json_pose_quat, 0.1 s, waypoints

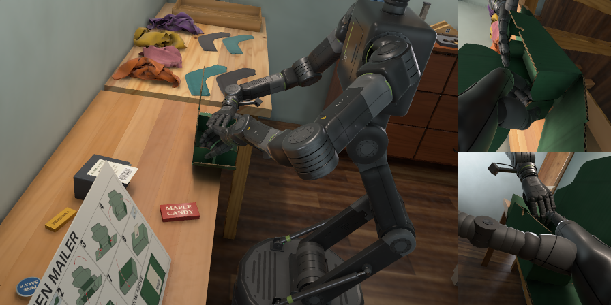R 392 -68 803, -6 66 -75, 25 74 63, 96, tips 122 2 41, 27 144 97, 4 153 102, -18 145 98, -34 123 86. L 433 107 840, 58 4 -82, -8 100 -1, 0, tips 12 -44 122, 21 -58 123, 4 -57 120, -12 -70 122, -28 -72 109. Base. Camera 359 1249 1580, 1 -85 -53, -99 -9 13
{"right": {"position": [0.392, -0.068, 0.803], "rotation": [0.070, -0.106, -0.930, -0.345], "gripper": 0.096, "thumb": [0.122, 0.002, 0.041], "index": [0.027, 0.144, 0.097], "middle": [0.004, 0.153, 0.102], "ring": [-0.018, 0.145, 0.098], "little": [-0.034, 0.123, 0.086]}, "left": {"position": [0.433, 0.107, 0.840], "rotation": [0.303, -0.041, 0.952, 0.010], "gripper": 0.000, "thumb": [0.012, -0.044, 0.122], "index": [0.021, -0.058, 0.123], "middle": [0.004, -0.057, 0.120], "ring": [-0.012, -0.070, 0.122], "little": [-0.028, -0.072, 0.109]}, "base": [0.000, 0.000, 0.000]}

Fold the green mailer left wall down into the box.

{"right": {"position": [0.390, -0.068, 0.799], "rotation": [0.072, -0.107, -0.928, -0.348], "thumb": [0.122, 0.000, 0.039], "index": [0.027, 0.143, 0.097], "ring": [-0.018, 0.144, 0.098], "little": [-0.040, 0.127, 0.081]}, "left": {"position": [0.434, 0.109, 0.837], "rotation": [0.297, -0.041, 0.954, 0.013], "thumb": [0.012, -0.042, 0.123], "index": [0.021, -0.059, 0.123], "middle": [0.004, -0.058, 0.120], "ring": [-0.012, -0.073, 0.122], "little": [-0.028, -0.075, 0.109]}}
